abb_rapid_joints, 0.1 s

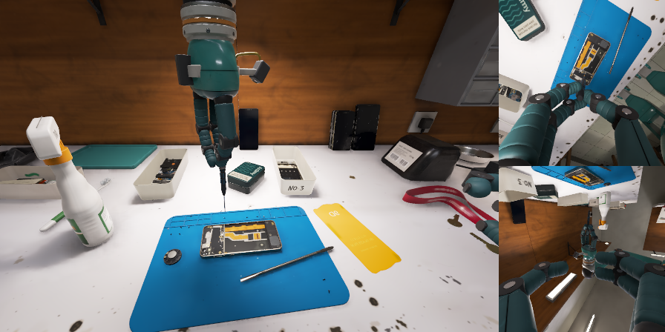R joints -15 49 3 120 -40 44 -5, 338 -223 932, 50 87 0, -87 50 -1, 33, tips 0 -26 130, 12 25 131, -12 24 131. L joints 91 39 -70 95 -93 91 -77, 454 43 925, -2 1 -100, -88 -48 1, 0, tips 0 9 145, 12 -8 148, -12 1 144. Torso joints 470. Base. Head -1 29. Camera 199 -1 1047, 88 -1 -48, -1 -100 0
T_ROB_R: MoveAbsJ [-14.5,49.4,2.7,119.6,-40.2,43.9,-5.4], vmax, fine, tool0;
T_ROB_R: g_MoveTo 33.4;
T_ROB_R: Set_thumb [0.0,-26.0,129.7];
T_ROB_R: Set_index [11.5,24.7,131.1];
T_ROB_R: Set_middle [-11.5,24.5,130.7];
T_ROB_L: MoveAbsJ [90.8,38.5,-70.0,95.1,-92.9,91.5,-76.7], vmax, fine, tool0;
T_ROB_L: g_MoveTo 0.0;
T_ROB_L: Set_thumb [0.0,8.5,145.0];
T_ROB_L: Set_index [11.5,-7.8,147.5];
T_ROB_L: Set_middle [-11.5,1.3,144.2];
Set_torso [469.7];
Set_base [0.0,0.0,0.0];
Set_head [-0.6,28.5];

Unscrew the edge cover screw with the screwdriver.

T_ROB_R: g_MoveTo 33.7;
T_ROB_R: Set_thumb [0.0,-25.6,130.0];
T_ROB_R: Set_index [11.5,24.8,131.0];
T_ROB_R: Set_middle [-11.5,24.9,130.5];
T_ROB_L: MoveAbsJ [89.7,39.6,-71.5,93.9,-94.5,89.5,-107.6], vmax, fine, tool0;
T_ROB_L: Set_thumb [0.0,-3.5,139.0];
T_ROB_L: Set_index [11.5,9.5,139.1];
T_ROB_L: Set_middle [-11.5,5.7,142.0];
Set_base [-0.1,-0.1,0.0];
Set_head [-0.6,28.3];
